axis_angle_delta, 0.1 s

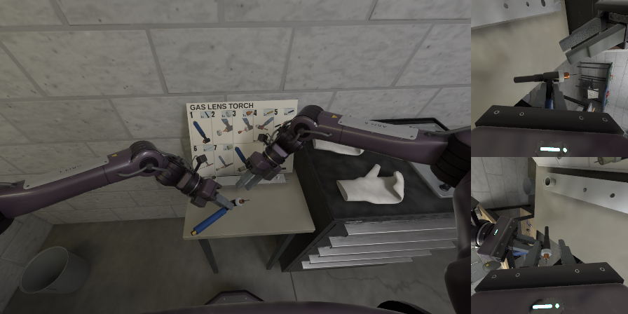R 463 -53 134, -24 63 -73, 23 -70 -68, 36. L 406 4 110, -19 -71 -67, -36 -59 72, 13. Base. Camera 135 -7 652, 66 -4 -75, -6 -100 0

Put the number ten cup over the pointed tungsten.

right position: 3.7 3.4 -1.8; rotation: -0.31 -0.65 0.70 25.6; gripper: 3.8
left position: -3.0 0.2 0.8; rotation: -0.02 0.64 0.77 12.4; gripper: 0.0
base: 0.0 0.0 0.0
